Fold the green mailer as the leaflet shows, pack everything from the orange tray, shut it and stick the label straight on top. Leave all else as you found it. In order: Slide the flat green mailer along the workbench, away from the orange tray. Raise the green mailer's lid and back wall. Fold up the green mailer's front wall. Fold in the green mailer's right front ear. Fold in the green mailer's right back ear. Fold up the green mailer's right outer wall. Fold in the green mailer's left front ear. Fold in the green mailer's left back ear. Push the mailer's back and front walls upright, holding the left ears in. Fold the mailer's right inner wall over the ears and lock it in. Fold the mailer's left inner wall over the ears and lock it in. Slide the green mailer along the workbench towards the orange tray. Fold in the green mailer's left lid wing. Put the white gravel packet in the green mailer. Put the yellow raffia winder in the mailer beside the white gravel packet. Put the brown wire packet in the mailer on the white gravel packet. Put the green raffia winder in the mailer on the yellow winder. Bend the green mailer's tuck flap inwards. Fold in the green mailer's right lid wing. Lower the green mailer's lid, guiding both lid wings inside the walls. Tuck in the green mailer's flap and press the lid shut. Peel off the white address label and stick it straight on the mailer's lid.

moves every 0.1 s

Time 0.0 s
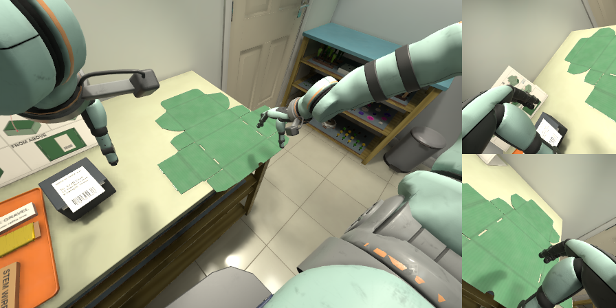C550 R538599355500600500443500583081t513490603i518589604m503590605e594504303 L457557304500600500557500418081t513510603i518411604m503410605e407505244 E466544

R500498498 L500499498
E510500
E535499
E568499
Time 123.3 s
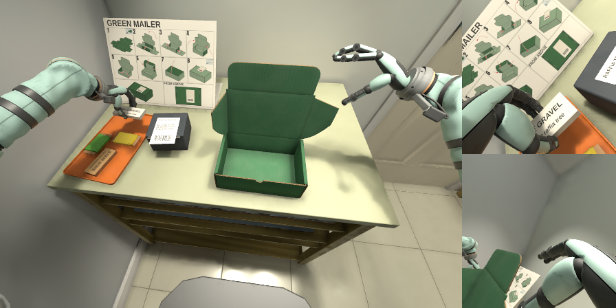C552 R561560348415549520466421551081t512489603i518586605m503589605e614586263 L414604377500600500479500402037t513485604i518436605m504435605e385562284 E507543

L546471466500515500500
L550485460500515499500
L552494458499515499500
L552498457499515500500
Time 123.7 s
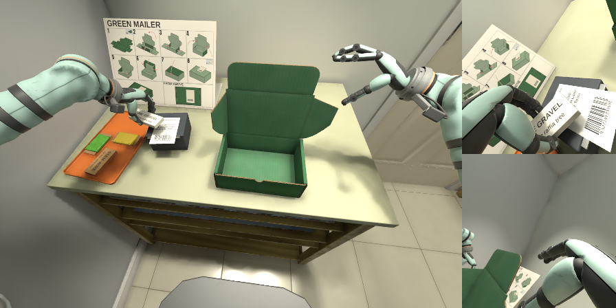C552 R561560349415549520466421550081t512489603i518586605m503589605e614586264 L438597359499600500456500410037t513485604i518436605m504435605e382558280 E507543

L552499457499515499500
L552498457499515499500
L553498456499515499500
L553499456500515499500
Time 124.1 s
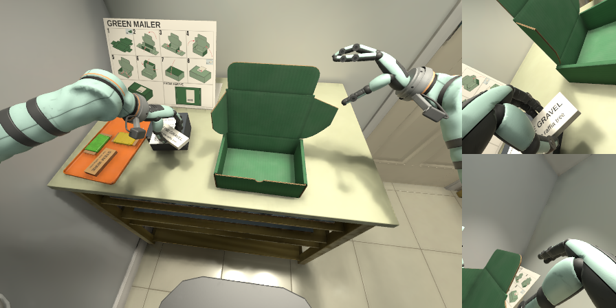C552 R561560349415549520466421550081t512489603i518586605m503589605e614586264 L461597341500600500437500422037t513485604i518436605m504435605e383559282 E507543

L553498458500515500500
L555498462499515500500
L559498469499515499500
L563498482500515499500
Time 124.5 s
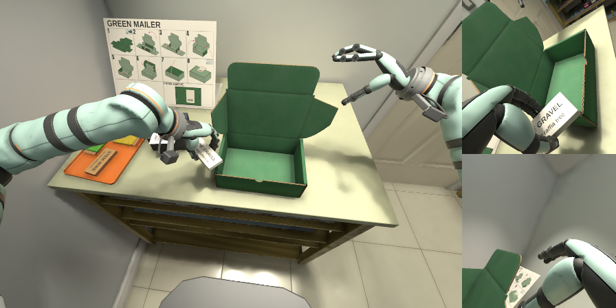C552 R561560349415549520466421551081t512489603i518586605m503589605e614586264 L486597327500600500421500439037t513485604i518436605m504436605e394564293 E507543

L565498495500515499500
L566498503500515499500
L565499506500514500500
L564503506500510500500
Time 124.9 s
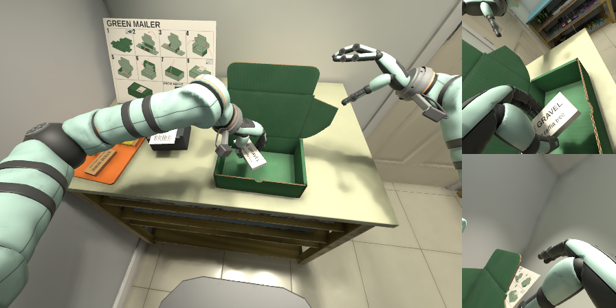C552 R561561349415549520466421551081t512489603i518586605m503589605e614586263 L515597328499600499410499457037t513485604i518436605m504435605e419568307 E507543

L560510505501505499500
L542531503
L523549502
L508547501
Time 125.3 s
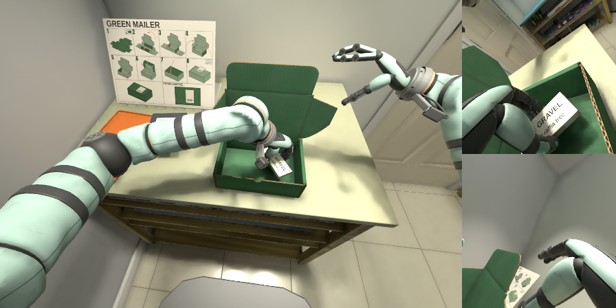C552 R561561349415549520466421551081t512489603i518586605m503589605e613586263 L531613330499600500409499459037t513485604i518436605m504435605e437576308 E507543

L500536500
L498523499
L499512499
L499505499
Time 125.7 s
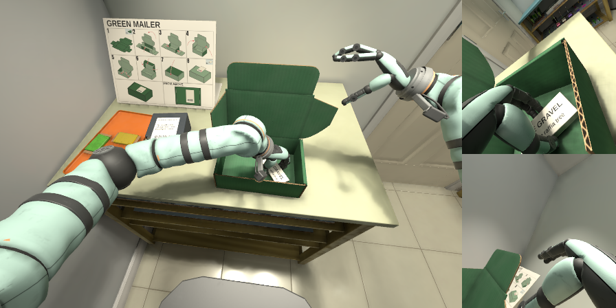C552 R561560349415549520466421550081t512489603i518586605m503589605e614586264 L531623330500600500409500459037t513485604i518436605m504435605e438583305 E507543

L499500499
hold
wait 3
L498498500
hold
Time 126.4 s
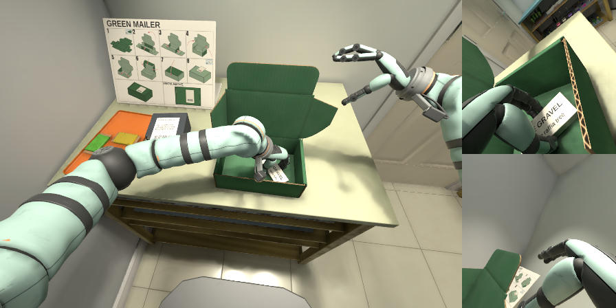C552 R561561349415549520466421550081t512489603i518586605m503589605e614586264 L531623330500600500409500459037t513485604i518436605m504435605e438583305 E507543

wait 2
Lt500494499i500504499m500502499
Lt501500500i500501500m500501500
Lt500501500i500499500m500499500
Lt500501500i500498500m500498500
Lt500502500i500497500m500497500
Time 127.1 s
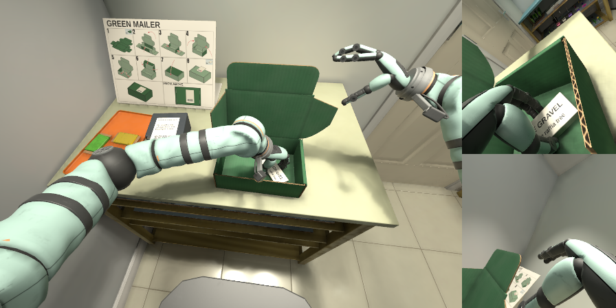C552 R561561349415549520466421550081t512489603i518586605m503589605e614586264 L531623330500600500409500459040t513488604i518435606m504434605e438583305 E507543

Lt500502500i500497500m500497500
Lt500505500i500495500m500496500
hold
Lt500503500
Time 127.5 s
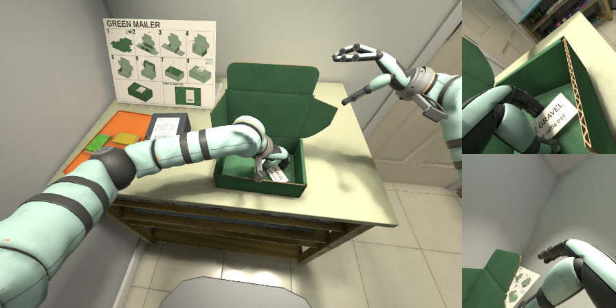C552 R561561349415549520466421550081t512489603i518586605m503589605e614586264 L531623330500600500409500459049t513492604i518429605m504430605e438583305 E507543

Li500499500
L499483499
L499457499
L491443498
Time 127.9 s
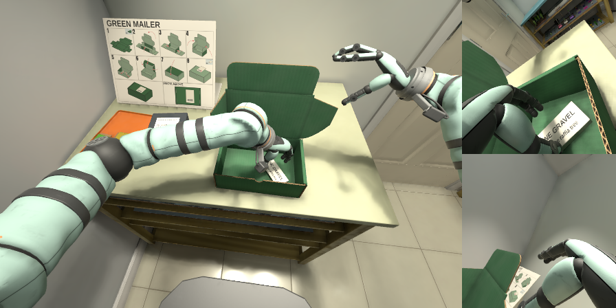C552 R561561349415549520466421550081t512489603i518586605m503589605e614586263 L531611330500600500409500459050t513492604i518429605m504430605e437578307 E507543

L477445496e481472508
L461460495499498500500t500505500i500495500m500494500
L445480493499493500500t500506500i500494500
L436493492500489500500
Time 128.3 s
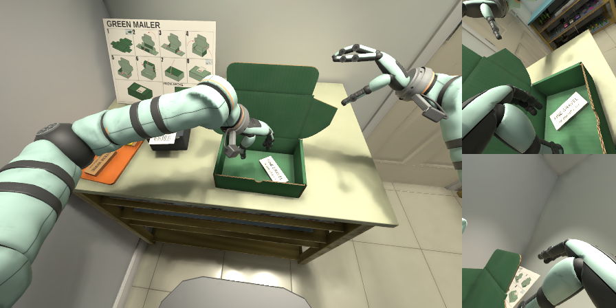C552 R561561349415549520466421550081t512489603i518586605m503589605e613586264 L515597329501600500411501454057t513496605i518425606m504426605e422569308 E507543

L435498492500488500500
L435500493499488501500m500499500
L436500497499488501500
L437500505499487501500e451489464
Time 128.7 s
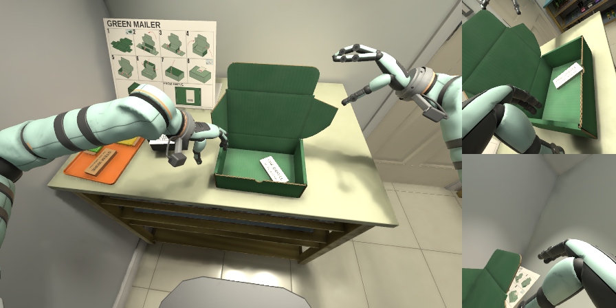C552 R561561349415549520466421550081t512489603i518586605m503589605e614586264 L484597327501600501423501437062t513498604i518423606m504424605e397564295 E507543

L438501514499487501500e459488464
L440501522499488501500e467486467
L442501528500488501500
L444501530500487501500
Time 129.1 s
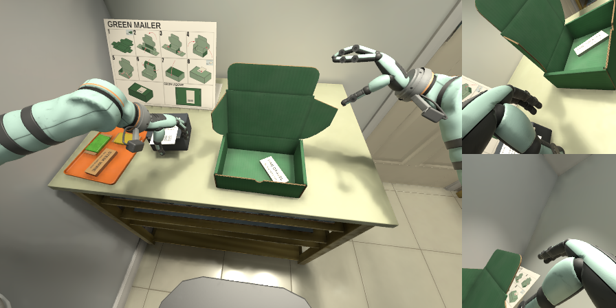C552 R561561349415549520466421550081t512489603i518586605m503589605e614587264 L461598336501600500434500425062t513498604i518423606m504424605e382559280 E507543

L444501530500487501500
L444500530500488500500
L444500530500488500500
L445500530500487501500
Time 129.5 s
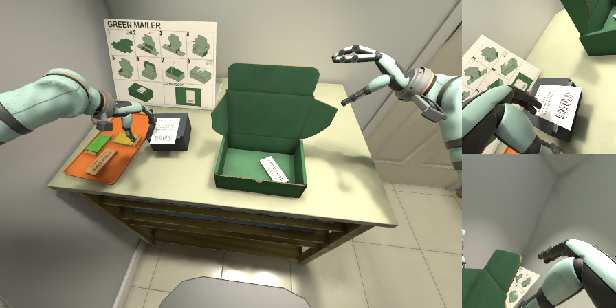C552 R561561349415549520466421551081t512489603i518586605m503589605e614587264 L436599349501600499449500414062t513498604i518423606m504424605e376554273 E507543

L445501530501487501500
L448510528501487501500
L453525524500487501500
L464532518500489501500
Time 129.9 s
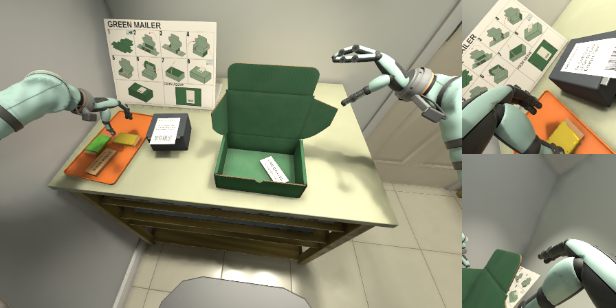C552 R561561349415549520466421551081t512489603i518586605m503589605e614587264 L410606363501600499469499405062t513498604i518423606m504424605e376556272 E507543

L477531511501492501500
L489522505501495501500
L497509501
hold
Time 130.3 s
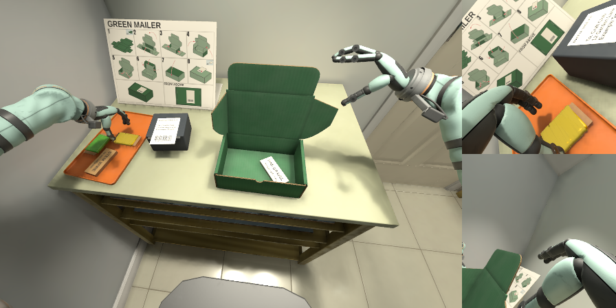C552 R561561349415549520466421551081t512489603i518586605m503589605e614587264 L406614365501600500475500403062t513498604i518423606m504424605e378561273 E507543

hold
hold
L501499499500499500500
L501501499
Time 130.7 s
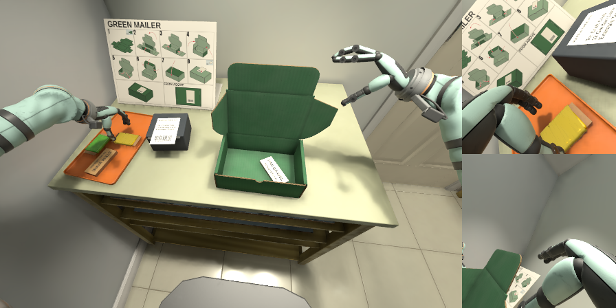C552 R561561349415549520466421551081t512489603i518586605m503589605e614587264 L406614365500600500476500403062t513498604i518423606m504424605e378561273 E507543

L501511498500499500500
L502521497501498501500
L502519497
L501512498
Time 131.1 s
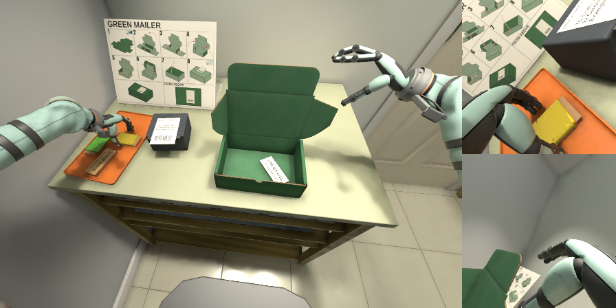C552 R561561349415549520466421551081t512489603i518586605m503589605e614587264 L406622365500600500478500402062t513498604i518423606m504424605e378565273 E507543

L500506499
L500502499
hold
hold
Lt500497500i500502500m500503500
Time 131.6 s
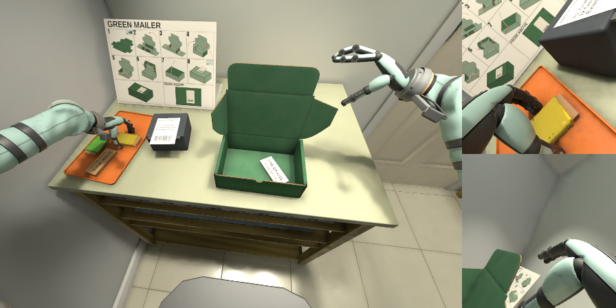C552 R561561349415549520466421551081t512489603i518586605m503589605e614587264 L406624365499600500478500402062t513498604i518423606m504424605e378566273 E507543

L500499499t500491500i500507500m500508500
Lt500489500i500511500m500511500
Lt500496500i500502500m500501500
Lt500492500i500505500m500503500
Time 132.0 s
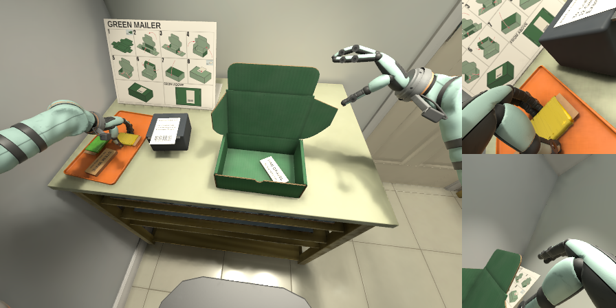C552 R561561349415549520466421551081t512489603i518586605m503589605e614587264 L406624365499600500478500402048t513491605i518430606m504430605e378566273 E507543

Lt500489499i500505499m500503499
L501498499
L501495499t501489498i500507499m500505499
L500490499
L500484499m500505500
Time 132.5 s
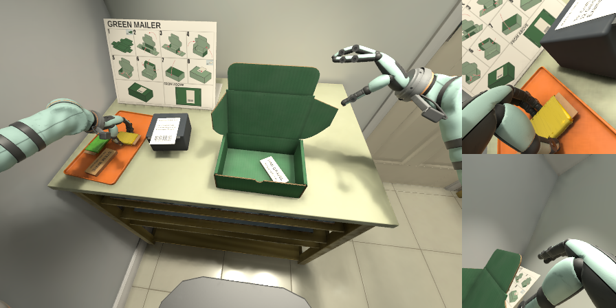C552 R561561349415549520466421551081t512489603i518586605m503589605e614587264 L406622365500600500478500403044t513488604i518431605m504431605e378565273 E507543

L500480499t500490499i499507500
L500482498
L501487498
L500492499
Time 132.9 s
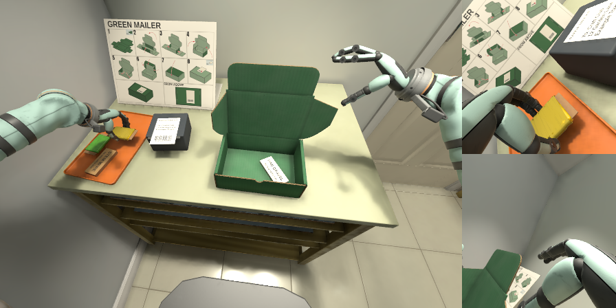C552 R561561349415549520466421550081t512489603i518586605m503589605e614587264 L406616365499600500478500402044t513489604i517432605m503431606e377562273 E507543

hold
hold
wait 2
L501498499
L502498499
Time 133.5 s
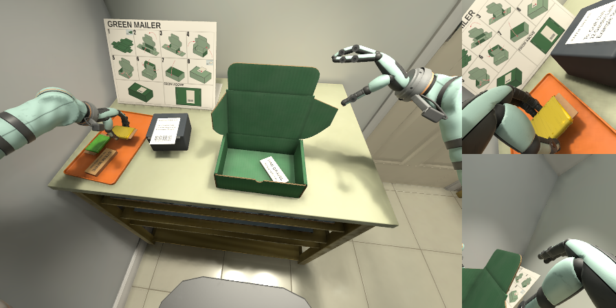C552 R561561349415549520466421550081t512489603i518586605m503589605e614587264 L406615365499600500478500402044t513489604i517432605m503432606e377561273 E507543

hold
hold
hold
L512473493500507499500
L526450485500513499500
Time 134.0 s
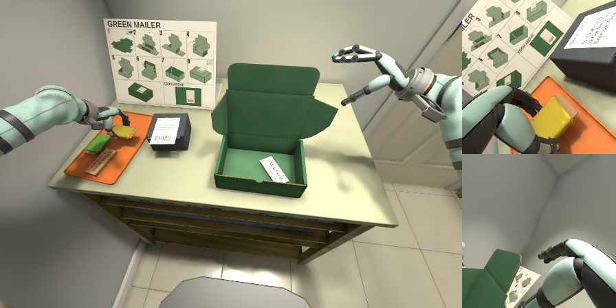C552 R561561349415549520466421551081t512489603i518586605m503589605e614587264 L409611364500600500474500404044t513489604i517432605m503432606e377559272 E507543

L540456477500515500500
L551471472500516500500
L556485469499517500500
L559494467499517500500
